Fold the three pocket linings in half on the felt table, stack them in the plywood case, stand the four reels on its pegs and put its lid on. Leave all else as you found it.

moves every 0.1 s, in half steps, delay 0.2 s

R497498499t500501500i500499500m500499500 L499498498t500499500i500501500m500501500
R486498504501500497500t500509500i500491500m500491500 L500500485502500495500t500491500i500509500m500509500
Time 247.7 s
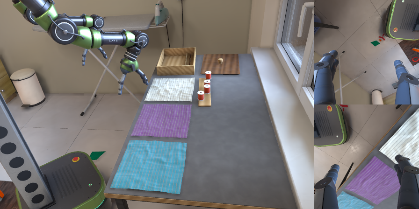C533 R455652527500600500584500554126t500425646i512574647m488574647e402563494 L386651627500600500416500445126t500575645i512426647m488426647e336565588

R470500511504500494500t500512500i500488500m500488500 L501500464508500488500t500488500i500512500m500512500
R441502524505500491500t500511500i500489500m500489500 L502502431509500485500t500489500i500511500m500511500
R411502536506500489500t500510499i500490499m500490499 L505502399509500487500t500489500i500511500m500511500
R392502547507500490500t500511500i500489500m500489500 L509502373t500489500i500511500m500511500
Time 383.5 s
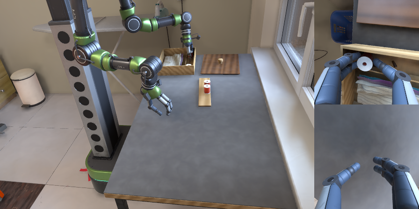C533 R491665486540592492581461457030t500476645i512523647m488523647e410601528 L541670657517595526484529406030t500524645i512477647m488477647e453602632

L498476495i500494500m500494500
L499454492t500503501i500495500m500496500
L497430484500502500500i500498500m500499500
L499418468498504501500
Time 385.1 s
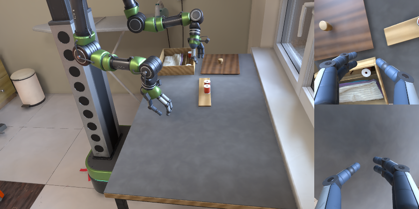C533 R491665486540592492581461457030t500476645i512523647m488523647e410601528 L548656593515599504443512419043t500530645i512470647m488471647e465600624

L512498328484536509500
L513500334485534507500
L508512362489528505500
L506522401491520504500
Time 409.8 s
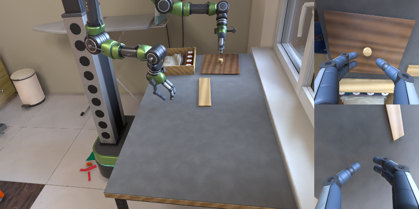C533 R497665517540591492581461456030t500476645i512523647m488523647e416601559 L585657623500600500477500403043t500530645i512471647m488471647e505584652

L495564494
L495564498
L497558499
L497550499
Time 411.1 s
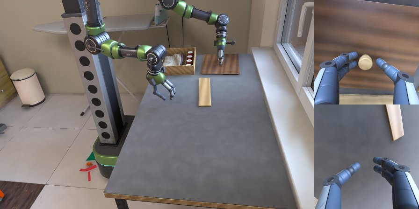C533 R497665517540592492581461456030t500476645i512523647m488523647e416601559 L585673622500600500477500403040t500529645i512472647m488472647e512579651

Lt500488500i500512500m500512500
Lt500495498i500504498m500504498
Lt500486493i500511495m500511495
Lt500477487i500518491m500518491
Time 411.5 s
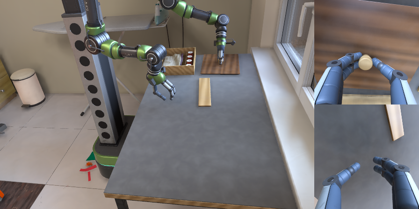C533 R497665517540592492581461456030t500476645i512523647m488523647e416601559 L584673622500600500477500403020t500519646i512482648m488482648e512579651

Lt500476487i500519491m500519491
Lt500475488i500521492m500520492
Lt500476489
hold
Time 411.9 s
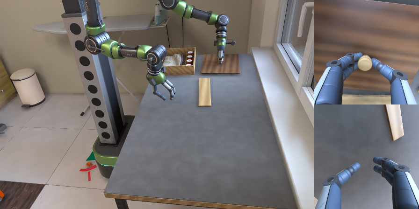C533 R497665517540592492581461456030t500476645i512523647m488523647e416601559 L585674622500600500477500403015t500516644i512483646m488484646e512579651

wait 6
L499476498
L500454500
L500420500
L490398502
L458396510
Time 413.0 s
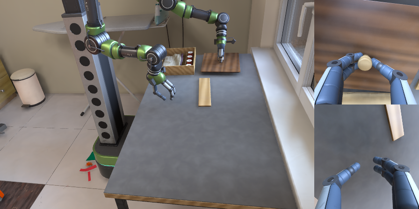C533 R497665517540592492581461456030t500476645i512523647m488523647e416601559 L585668622500600500477500403015t500516644i512483646m488484646e508582651

L419416519
L380446530500498500500
L354470535500496500500
L338486540500494500500
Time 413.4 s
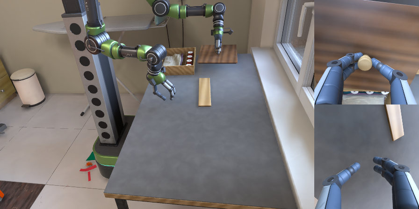C533 R497665517540592492581461456030t500476645i512523647m488523647e416601559 L575655624500600500478500403015t500516644i512483646m488484646e494591654

L332494541
L331496539501496502500
L331496539501496502500
L335496539501494502500
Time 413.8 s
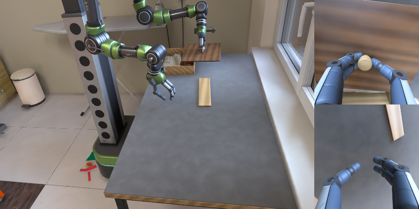C533 R497665517540591492581461456030t500476645i512523647m488523647e416601559 L550653630501600500480500402015t500516644i512483646m488484646e467601658

L344498537
L373500531500496500500
L407506522
L444512512
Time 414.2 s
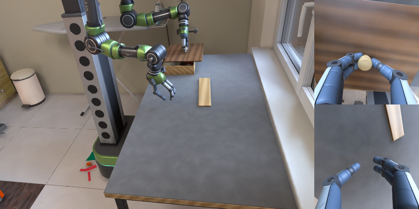C533 R497665517540591492581461456030t500476645i512523647m488523647e416601559 L525653635500600500483500401015t500516644i512483646m488484646e442602661

L470516507
L488512503
hold
L498502501
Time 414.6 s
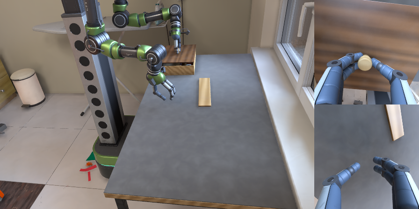C533 R497665517540592492581461456030t500476645i512523647m488523647e416601559 L518656636500600500483500401015t500516644i512483646m488485646e435601661

hold
hold
hold
hold
hold
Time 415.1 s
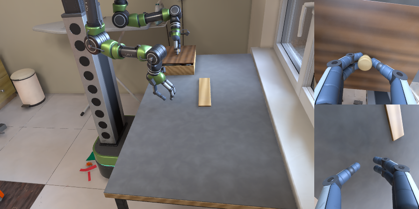C533 R497665517540592492581461456030t500476645i512523647m488523647e416601559 L518656636500600500483500401015t500516644i512483646m488485646e435601661

hold
L498498501
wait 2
L497500499
L497502499502498499500
L496506500
L496506500504498500500
L496508500
L497510499
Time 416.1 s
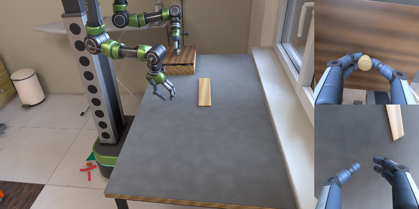C533 R497665517540592492581461456030t500476645i512523647m488523647e416601559 L518657636500600501484501401015t500516644i512483646m488485646e434601661

L497512499
L497510499
L498506501t500477489i500521491
L498502501
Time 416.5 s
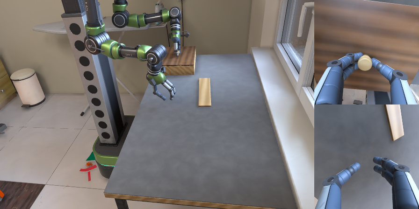C533 R497665517540592492581461456030t500476645i512523647m488523647e416601559 L518659636500600502484502401015t500516644i512483646m488485646e435601661

hold
hold
hold
L498502501
L498506501
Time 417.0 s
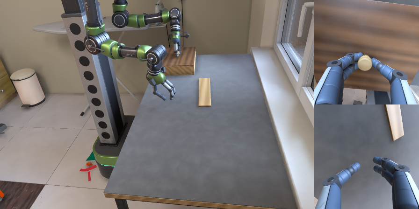C533 R497665517540591492581461456030t500476645i512523647m488523647e416601559 L518660636500600502484502401015t500516644i512483646m488485646e434601661

hold
hold
L498508501
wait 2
L498506501500500500500t500483492i500516493m500515494
L496504502t500494498i500506498m500505498
L496502502t500501500i500499500m500499500
Lt500502500i500498500m500498500
Lt500504500i500496500m500496500
L498502501t500505500i500495500m500495500
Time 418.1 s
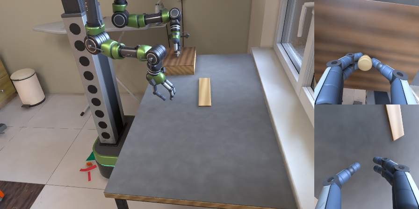C533 R497665517540591492581461456030t500476645i512523647m488523647e416601559 L517660636501600501484502401017t500517644i512482646m488484645e434601661

Lt500516502i500485501m500484501
L498498501t500521502i500481501m500479501
L498482501t500522502i500481501m500479501
L498462501t500518501i500491500m500490500
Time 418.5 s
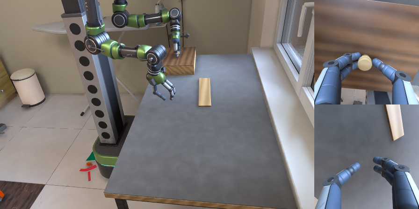C533 R497665517540591492581461456030t500476645i512523647m488523647e416601559 L517660636501600502484502401039t500527644i512471646m488472646e434601661

L494432496t500506500i500499500m500499500
L486410489t500496500i500504500m500504500
L468400473t500492500
L452402456
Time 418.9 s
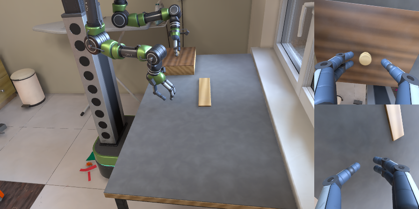C533 R497665517540592492581461456030t500476645i512523647m488523647e416601559 L517652636501600502484502401061t500542645i512464646m488463646e434601662

L446418452
L452436456m500501500
L465462472
hold
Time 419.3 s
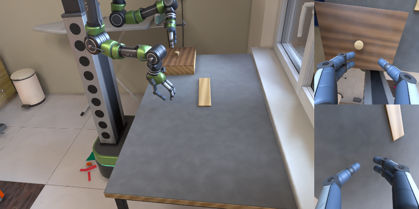C533 R497665517540591492581461456030t500476645i512523647m488523647e416601559 L510638629501600502484502401053t500535645i512466646m488465646e430600665

hold
L497496499
hold
hold
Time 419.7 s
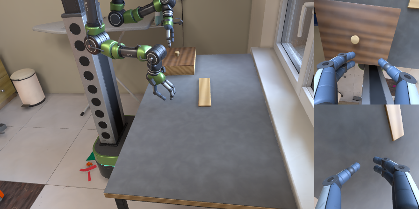C533 R497665517540592492581461456030t500476645i512523647m488523647e416601559 L508636627501600502484502401053t500535645i512466646m488466646e430600666

hold
hold
hold
hold
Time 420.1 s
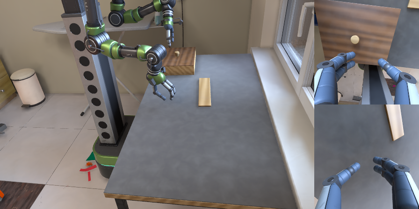C533 R497665517540591492581461456030t500476645i512523647m488523647e416601559 L508635627500600502484502401053t500535645i512466646m488466646e430600666

hold
hold
hold
hold
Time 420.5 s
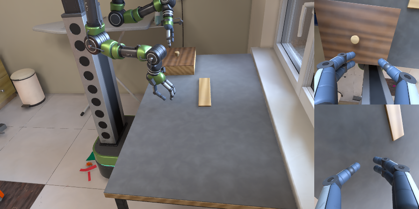C533 R497665517540592492581461456030t500476645i512523647m488523647e416601559 L508635627500600502484502401053t500535645i512466646m488466646e430600666

done
